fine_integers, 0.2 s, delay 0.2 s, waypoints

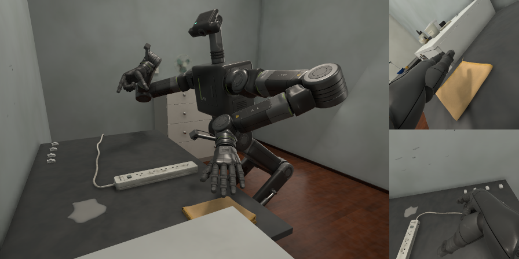R 450 -54 1023, 16 74 -65, 96 -27 -7, 72, tips 15 -12 123, 15 106 124, 6 43 74, -10 40 66, -21 39 60. L 360 493 784, 22 31 -93, -53 -76 -38, 31, tips 55 -104 75, 27 -145 95, 5 -154 102, -18 -145 97, -40 -123 85. Camera 676 952 1118, -45 -85 -26, -89 46 0
44957,-5369,102340,-19639,-14413,-8348,7174,1510,-1230,12298,1540,10551,12378,597,4336,7423,-977,4004,6608,-2149,3920,5976,36033,49291,78355,-26383,8268,-1606,3075,5514,-10363,7465,2683,-14510,9530,461,-15366,10207,-1755,-14501,9727,-3980,-12262,8479

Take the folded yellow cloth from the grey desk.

44935,-5384,102325,-19630,-14413,-8360,7087,1492,-1200,12307,1547,10564,12408,591,4314,7487,-979,4022,6602,-2133,3921,5971,36169,49193,76733,-26384,8276,-1612,2987,5513,-10369,7458,2677,-14535,9525,483,-15307,10150,-1745,-14451,9804,-3978,-12347,8429
